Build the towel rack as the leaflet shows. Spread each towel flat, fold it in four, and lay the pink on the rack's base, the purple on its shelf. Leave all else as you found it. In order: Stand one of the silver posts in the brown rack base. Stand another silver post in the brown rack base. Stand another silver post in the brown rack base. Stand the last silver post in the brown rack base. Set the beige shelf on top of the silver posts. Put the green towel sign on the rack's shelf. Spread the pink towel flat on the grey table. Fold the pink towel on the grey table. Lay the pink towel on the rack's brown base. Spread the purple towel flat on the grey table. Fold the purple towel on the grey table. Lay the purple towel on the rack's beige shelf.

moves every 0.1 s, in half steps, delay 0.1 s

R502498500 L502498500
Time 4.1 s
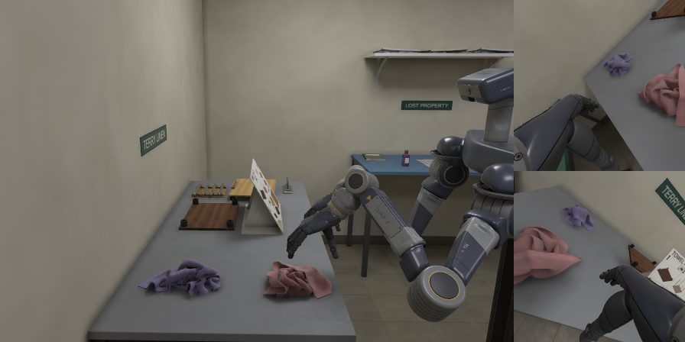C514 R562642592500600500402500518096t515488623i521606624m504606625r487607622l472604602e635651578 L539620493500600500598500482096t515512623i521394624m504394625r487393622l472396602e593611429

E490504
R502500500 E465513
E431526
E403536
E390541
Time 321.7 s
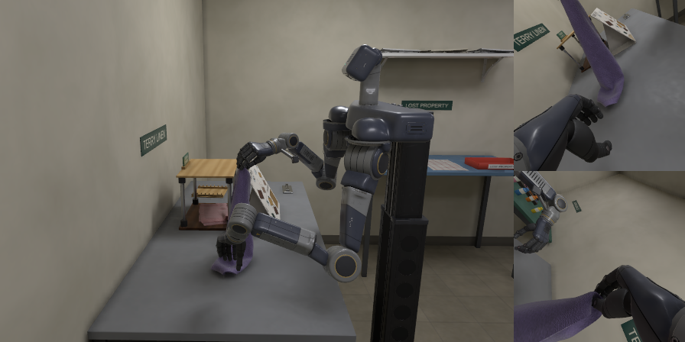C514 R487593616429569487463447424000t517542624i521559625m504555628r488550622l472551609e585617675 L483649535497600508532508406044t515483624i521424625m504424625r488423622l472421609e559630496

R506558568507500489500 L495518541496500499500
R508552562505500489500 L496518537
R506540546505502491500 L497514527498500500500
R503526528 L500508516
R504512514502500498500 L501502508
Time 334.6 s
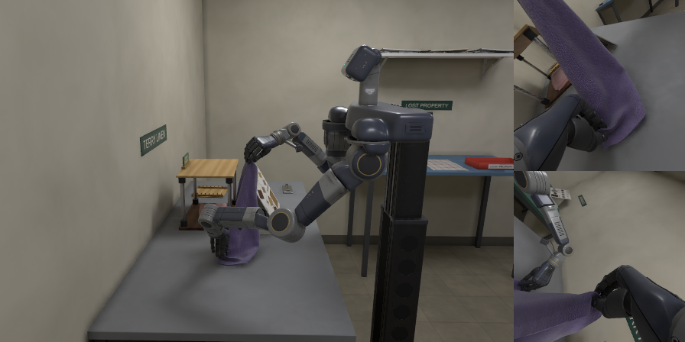C514 R494589639435575490458453422000t517542624i521559625m504555628r488550622l472551609e590615677 L469668591501600504483504401002t514465625i520449626m504446625r487453622l472451609e524613520

R502504488 L509440473500498500500
R502506484498502498500 L511444462502494504500
R501508478494504499500 L516446450505492507500
R503510471492508499500 L520446433507488511500
R504512467492510499500e510514481 L522448421510484515500
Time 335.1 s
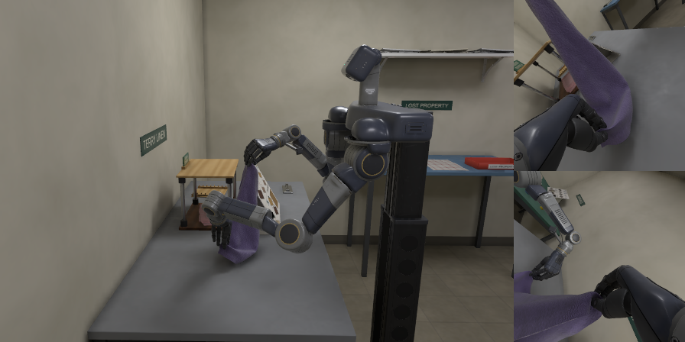C514 R494591634435575489455451426000t517542624i521559625m504555628r488550622l472551609e590618673 L472653579494600507490507401002t514465625i520449626m504446625r487453622l472451609e531618508

R504514465490510499500e511514478 L524450416510482517500
R502514466488510498500 L526448418510482517500
R502514466488510498500 L526448418510484517500
R502516466490510499500 L524450416510482517500
R500516466490512499500 L524452416510482515500
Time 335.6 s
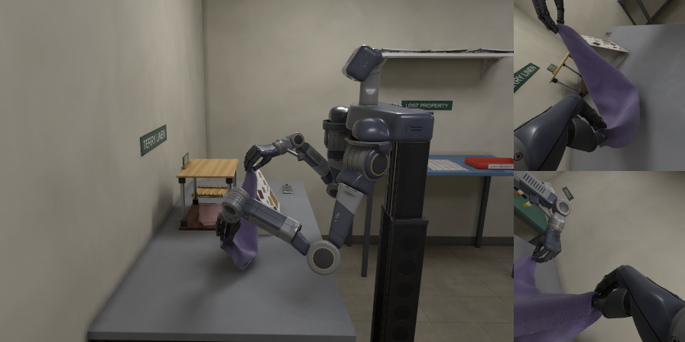C514 R494595625435575488448445435000t517542624i521559625m504555628r488550622l472551609e592623666 L477640559478596514504516401002t514464625i520449626m504446625r487453622l472451609e548627500

R502514466490512497500 L524450416510482515500
R504514465490510497500 L524450418510482517500
R502514468490510497500e510518452 L524452420510484517500
R501510472490510499500e527476539 L521458429510486515500
R501510476492508499500e531454585 L519464439508486513500
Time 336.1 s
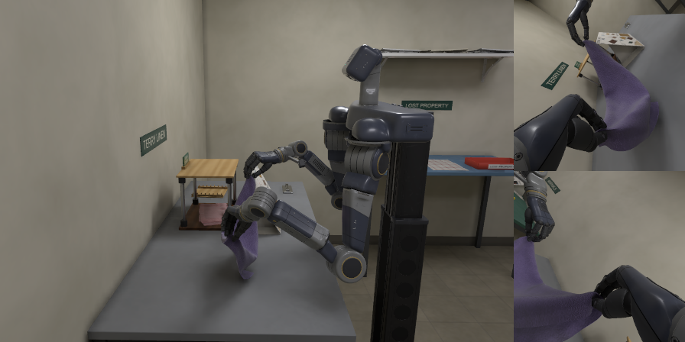C514 R493600615435575487440439448000t517542624i521559625m504555628r488550622l472551609e595628656 L483625534458589519518529406002t513464625i520449626m504446625r487453622l472451609e565633502

R503514477492506499500e516470550 L519464443507486511500
R503514473490508499500e506488519 L522458435510486513500
R502514468488510498500e501494508 L523454423510484515500
R502512464488510498500e498500500 L524452418510482517500
R502512468490510499500e495504495 L523454423510482517500
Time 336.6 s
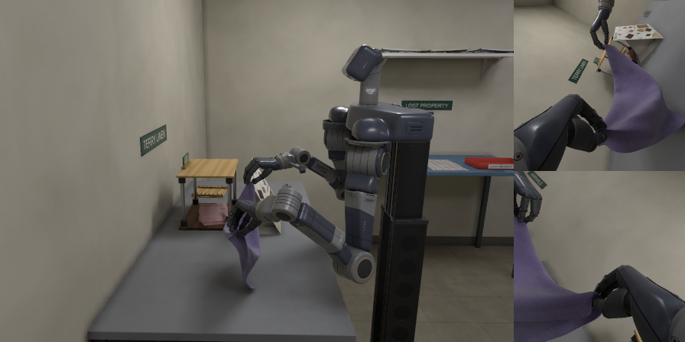C514 R493604607435575485435436459000t516542624i521559625m504555628r488550622l472551609e597624663 L489613515443580519527540413002t513464625i520449626m504445626r487453622l472451609e571634503

R501512476492508499500e495506493 L518462437508486513500
R502508484494506499500e495506495 L515472456505490509500
R501504492e494502501 L507484477
R500502498e495498507 L501496492
R496508500500500498500e491496511 L496506499
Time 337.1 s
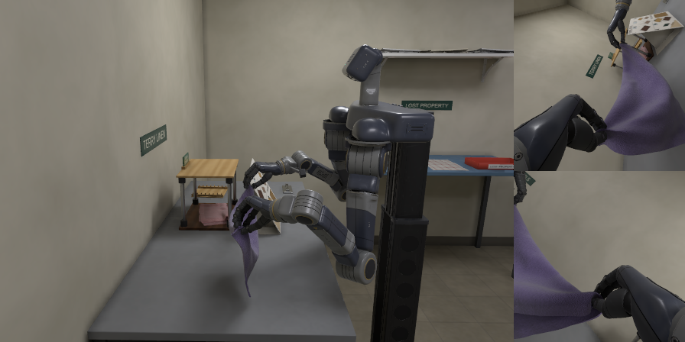C514 R493606603435574484433434465000t516542624i521559625m504555628r488550622l472551609e596625662 L491606504436575518531546417002t513464625i520449626m504445626r487453622l472451609e571634501

R490516501500500496500e487496512 L490516501500498498500
R480526500501500496500e479496513 L480526502499498494500
R472534501501502494500e474500505 L472534501497500492500
R464538502501502492500e471508496 L466536500497500492500
R458536501503500492500e464512488 L458536501497500492500
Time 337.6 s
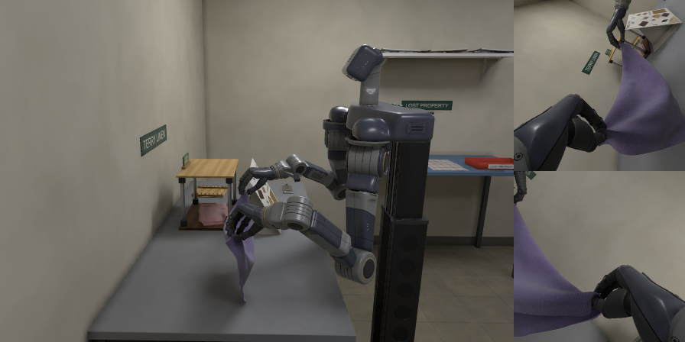C514 R486614603439578485429439465000t516542624i521559625m504555628r488550622l472551609e590625664 L484614504440578517534544416002t513464625i520449626m504445626r487453622l472451609e570634501

R450532500503500492500e454514486 L450532502497500492500
R444528501501500492500e446512487 L444528501499500492500
R440528501501500492500e441506493 L438526502499500492500
R438528502503500492500e438496502 L437528500497498492500e468484468
R440532501503500492500e438490508 L440532501497498492500
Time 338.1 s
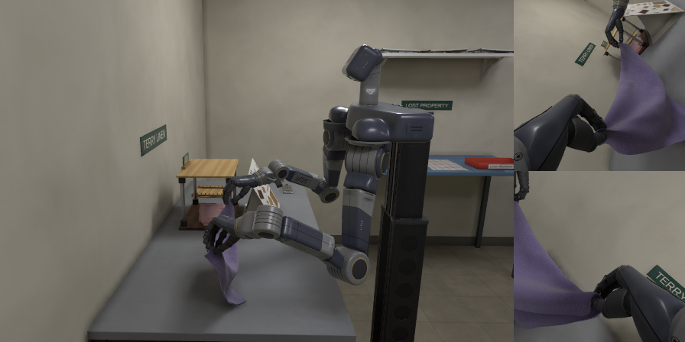C514 R472622603446583486425445464000t516542624i521559625m504555628r488550622l472551609e578627662 L470623505447583516536539416002t513464625i520449626m504445626r487453622l472451609e564631496

R444536503503500492500e445486509 L444536501497500492500
R448546502503500492500e451486508 L448546502497500490500
R452554502503502490500e452486506 L452554502495498489500
R454560502502502488500e454484502 L454560502495498489500
R456562501502500488500 L456562501497500488500
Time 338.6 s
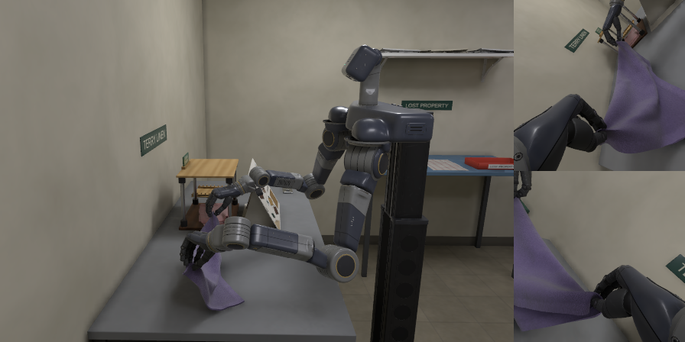C514 R455637604456589489419456462000t516542624i521559625m504555628r488550622l472551609e560622664 L453638505457589512541531415002t513464625i520449626m504445625r487453622l472451609e553625490

R456562501502500488500 L456562501497500488500
R456562501502500488500 L456562501496500486500
R456564501504500487500 L456562501496500486500
R456564501504500487500 L456562503495498489500
R458560501502500488500 L458558503495498489500
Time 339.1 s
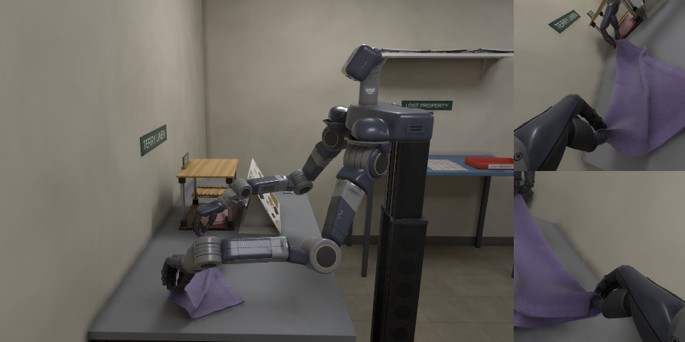C514 R442656604468595492414468461000t516542625i521559625m504555627r488550622l472551609e546616662 L440657505469595509545523413002t513465625i520449626m504446625r487453622l472451609e540618489

R462552501503500490500 L462552501497500488500
R472538501503500492500 L472538501497500492500
R484522502 L486524502498500496500
R496508500 L496510500
R502500500500502500500
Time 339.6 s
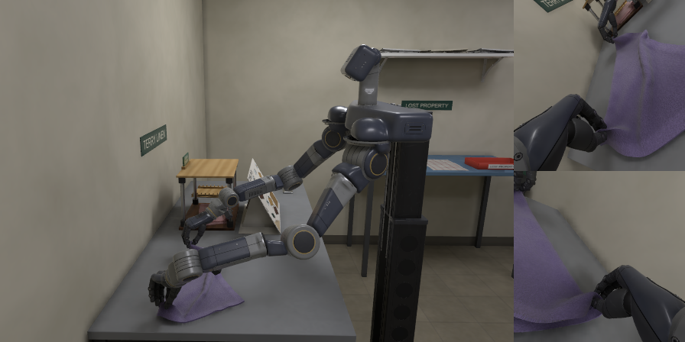C514 R435666604475597494412474460000t516542625i521559625m504555627r488550622l472551609e537612659 L433666505475597507546518413002t513465625i520449626m504446625r487453622l472451609e530610491

L504498501
R502500502500500500500
R502500502
hold
hold
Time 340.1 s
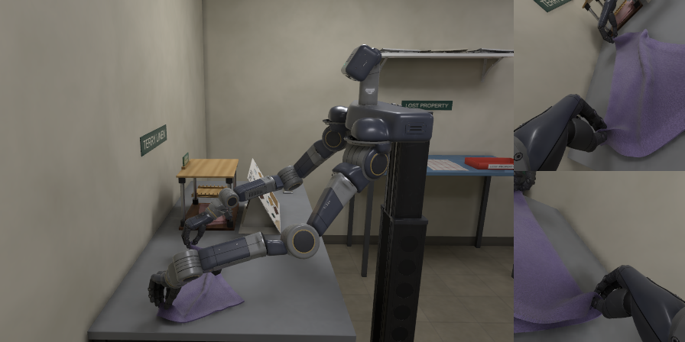C514 R435666604475597494412475460000t516542625i521559625m504555627r488550622l472551609e537612659 L433666505475597507546518413002t513465625i520449626m504446625r487453622l472451609e530610491

hold
L504498501
R504498501
L504498501
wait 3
Lt504483494i501508497m500502498r500496500l499497501
Lt503498498i502492501m500491500r499485502l498486502
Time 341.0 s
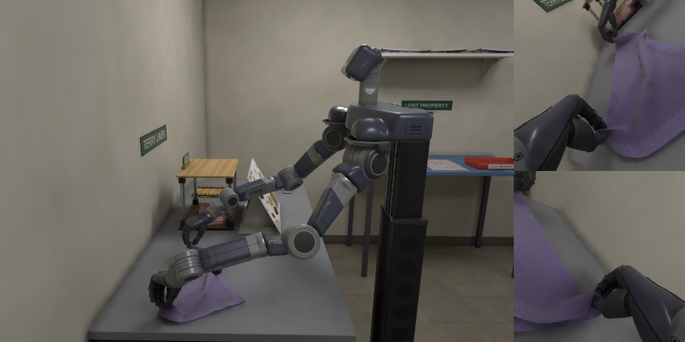C514 R436666604475597494412475460000t516542625i521559625m504555627r488550622l472551609e538613659 L434666505475597507546518413002t513465625i520449626m504446625r487453622l472451609e530611491

L502496500t502515500i501479501m500486500r499475502l499474501
Lt502520500i499477500m500482500r500475500l502474499
Lt500519500i499481498m500485500r501487498
Lt500509500i500491499r501492498
Lt500503500
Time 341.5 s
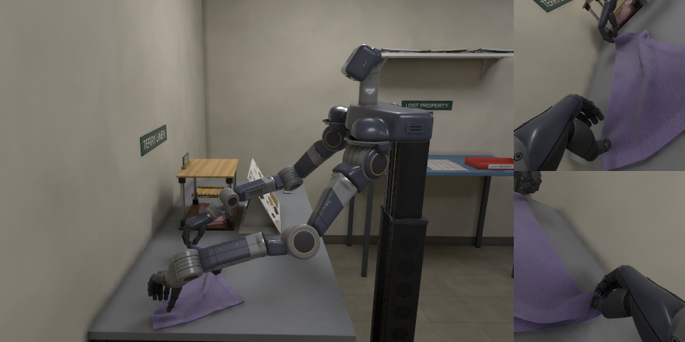C514 R436666604475597494412475460000t516542625i521559625m504555627r488550622l472551609e538613659 L433666505475597507546518413044t515483624i521424625m504424625r487425622l472421610e530611491

hold
hold
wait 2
L504498498
hold
L501496496
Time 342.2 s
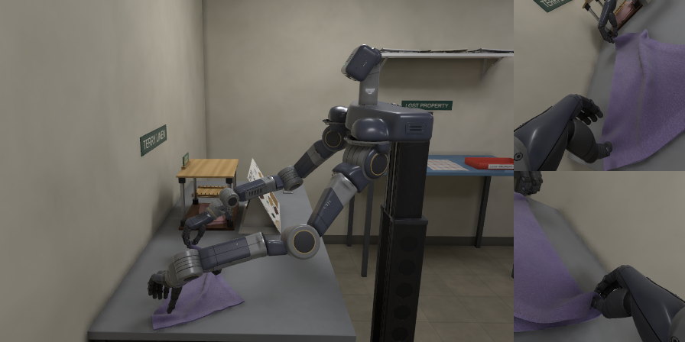C514 R436666604475597494412475460000t516542625i521559625m504555627r488550622l472551609e538613659 L434666505475597507546518413047t515485624i521422626m504422625r488422622l473420610e530611491

L501496496
L502496498
L503492496
L503488494
L503478492
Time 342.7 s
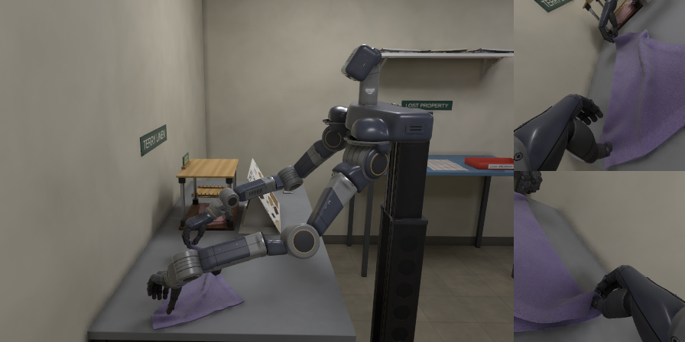C514 R436666604475597494412475460000t516542625i521559625m504555627r488550622l472551609e538613659 L433665504475597507546518413047t515485624i521422626m504422625r488422622l473420610e530610491

L502462488
L510456487500496498500
L521458491502492498500
R504498498 L545472503501486496500
R505498495 L569486518501476492500e574558499
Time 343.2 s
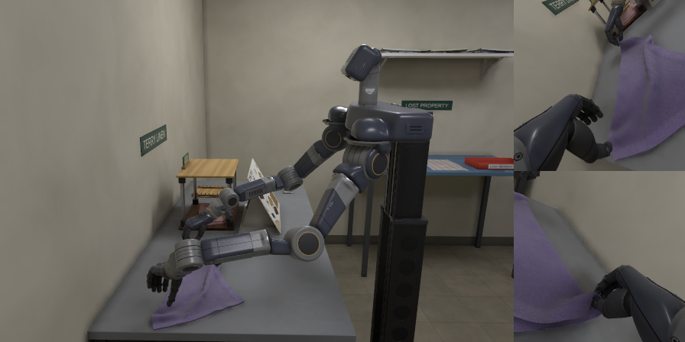C514 R435666604475597494412475460000t516542625i521559625m504555627r488550622l472551609e538613659 L437656501476597506550518415047t515485624i521422626m504422625r488422622l473420610e536614488

R507498495 L584498530503470492500e590566513
R507498495 L593504537505466491500
R505500495 L597506538505464489500
R505500495 L599506538502464488500
R505500495 L599506538502464488500
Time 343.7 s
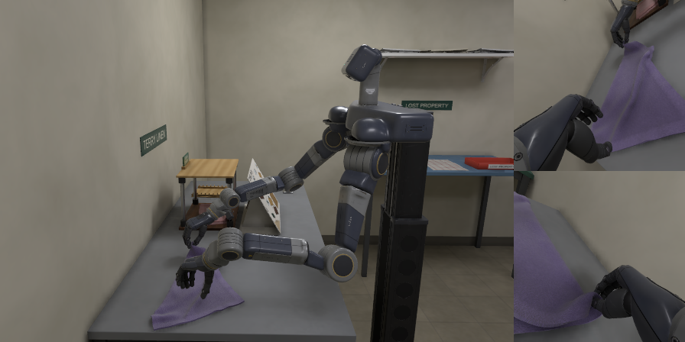C514 R437666602475597494412475460000t516542625i521559625m504555627r488550622l472551609e538614658 L461656509483599503575514435047t515485624i521422626m504422625r488422622l473420610e563632499

R505500495 L599506536503462490500
R505498495e494496503 L597506534503464490500
R505498495e494494503 L593508533503466490500
R505498495e498498498 L578508527503472490500
Re500500496 L555506519501482492500
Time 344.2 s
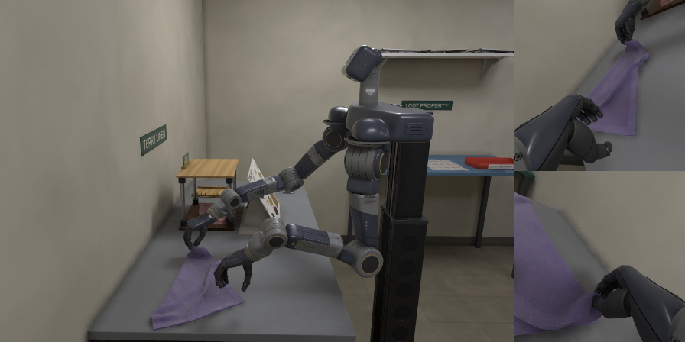C514 R437666601475597494412474461000t516542625i521559625m504555627r488550622l472551609e538613659 L486658518491600501592509463047t515485624i521422626m504422625r488422622l473420610e583636521

L531504510501490494500
L515502504
hold
hold
hold
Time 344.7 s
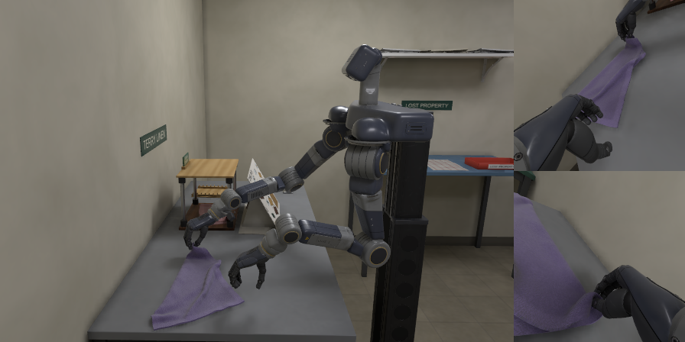C514 R438666601475597494412474460000t516542625i521559625m504555627r488550622l472551609e538614658 L494659521496600502596505472047t515485624i521422626m504422625r488422622l473420610e590635530

hold
hold
L500500498
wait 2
L502500500
hold
L500500502
L493506505500502500500
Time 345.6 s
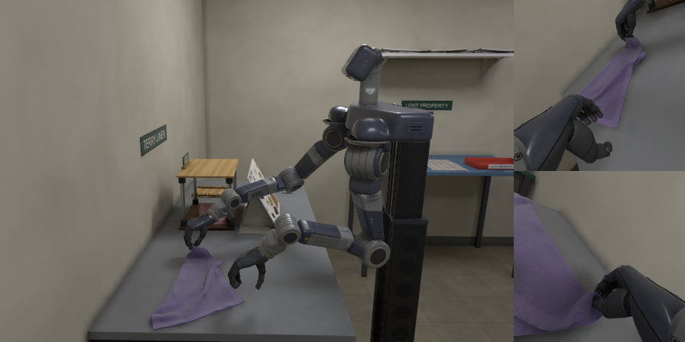C514 R438666601475597494412474461000t516542625i521559625m504555627r488550622l472551609e538614658 L494659520496600502596505472047t515485624i521422626m504422625r488422622l473420610e590635529

L483512510498506500500
L468520520498512500500
L457528526500516500500
L457532528500518500500
L463532523498516500500
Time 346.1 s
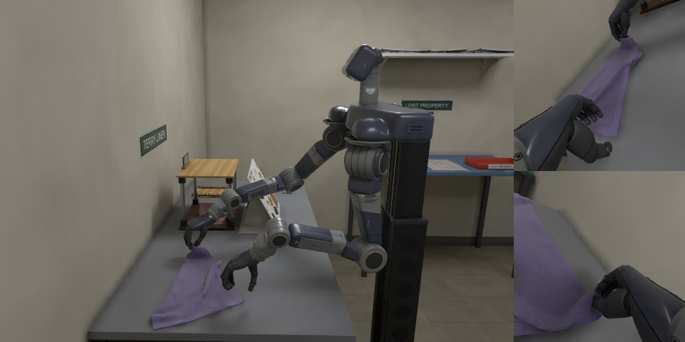C514 R438666601475597494412474461000t516542625i521559625m504555627r488550622l472551609e538614658 L487664525496600501593504464047t515485624i521422626m504422625r488422622l473420610e585636522

L474530517500510500500
L487528508500504502500
R504498500 L499526504500502502500
L502522502
L502516500
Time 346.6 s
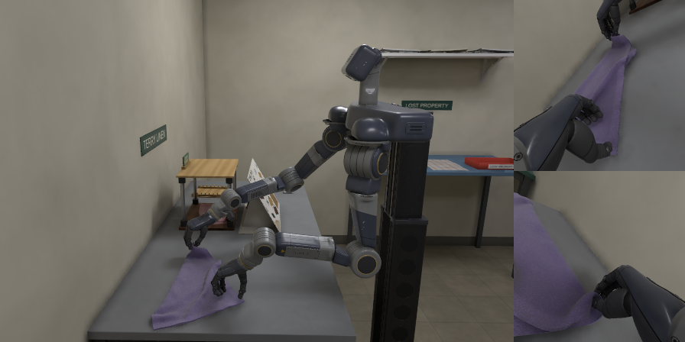C514 R438666601475597494412474460000t516542625i521559625m504555627r488550622l472551609e538614658 L480673529497600501590503456047t515485624i521422626m504422625r488422622l473420610e580636517

L502508498
L502504498
Lt500499500
L502504500
hold
Lt500495500i500505499m500504500r500504500l500502500
Lm500505500r500505500l500503500
